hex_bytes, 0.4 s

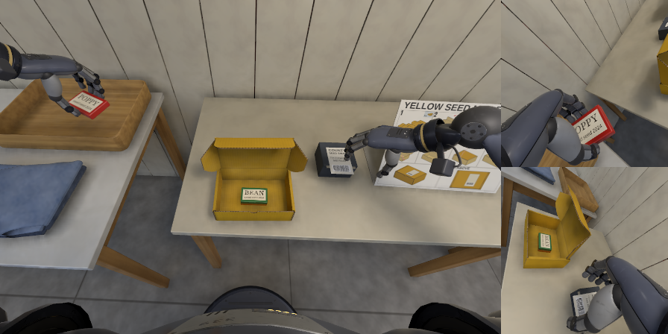R 293 461 331, -4 100 3, -78 -5 62, 71, tips 15 3 125, 21 89 125, 4 90 126, -12 90 122, -27 92 108. L -391 344 432, 4 100 7, -51 8 -86, 51, tips 15 -12 124, 20 -78 125, 4 -78 126, -12 -78 121, -27 -73 109. Base. Head 0 55. Camera 698, 0 82 57, 100 0 0

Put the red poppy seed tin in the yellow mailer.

80080080080080080041B800800800800800800800800800800800800800800800C7784EB6D7B681F8FAA07800800800800800800800800800800800800800800800800800800800800
